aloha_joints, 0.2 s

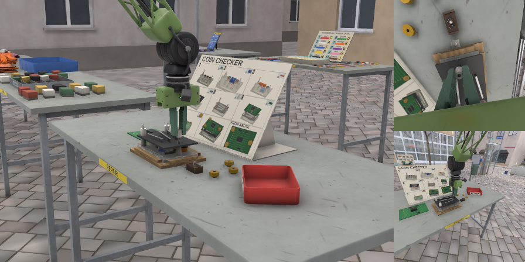R joints -1 39 100 0 40 -90, 870 14 925, 0 0 -100, -100 -2 0, 15. Torso joints 603. Base. Camera 264 -1069 1245, 51 83 -24, 85 -52 0
[-0.017, 0.689, 1.745, 0.000, 0.703, -1.568, 0.14, 0.603, 0.000, 0.000, 0.000]

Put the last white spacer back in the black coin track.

[-0.018, 0.691, 1.743, 0.000, 0.703, -1.567, 0.07, 0.603, 0.000, 0.000, 0.000]
